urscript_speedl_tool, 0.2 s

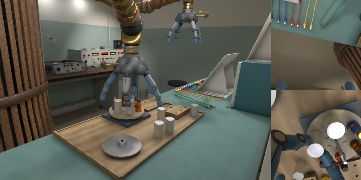R -14 226 672, 0 100 -1, 23 1 97, 31, tips 0 -26 179, 117 0 176, 0 24 179, -116 0 177. L 303 -8 1148, 0 100 0, 31 0 -95, 195, tips 0 110 179, 110 0 179, 0 -110 179, -110 0 179. Camera 330, 1 26 96, 100 -3 0

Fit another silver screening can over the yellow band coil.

speedl(in_tool([-0.025, -0.018, -0.066, 0.00, 0.00, -0.04]), a=5) # right
rq_move(209) # right
set_thumb([0.000, -0.012, 0.001]) # right
set_index([0.000, 0.000, 0.000]) # right
set_middle([0.000, 0.017, 0.002]) # right
set_ring([0.000, 0.000, 0.000]) # right
speedl(in_tool([0.000, 0.000, 0.000, 0.00, 0.00, 0.00]), a=5) # left
rq_move(0) # left
set_thumb([0.000, 0.000, 0.000]) # left
set_index([0.000, 0.000, 0.000]) # left
set_middle([0.000, 0.000, 0.000]) # left
set_ring([0.000, 0.000, 0.000]) # left
